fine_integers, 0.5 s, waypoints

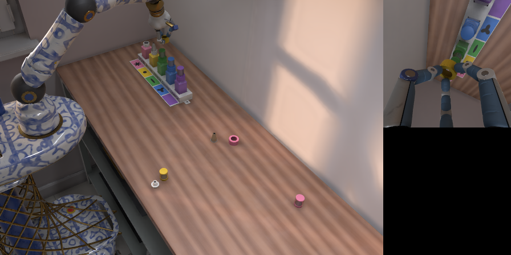R 658 133 232, 28 23 -93, -94 26 -22, 25, tips 0 -18 145, 21 11 146, -18 7 145. Base. Camera -31 -1210 1110, 38 62 -69, 85 -52 1
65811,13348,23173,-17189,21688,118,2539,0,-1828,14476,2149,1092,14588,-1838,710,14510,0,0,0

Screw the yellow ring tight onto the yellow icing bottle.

65777,13268,23206,-17184,21682,127,1043,0,53,13466,-667,-407,12885,723,-406,12942,-97,6552,-1
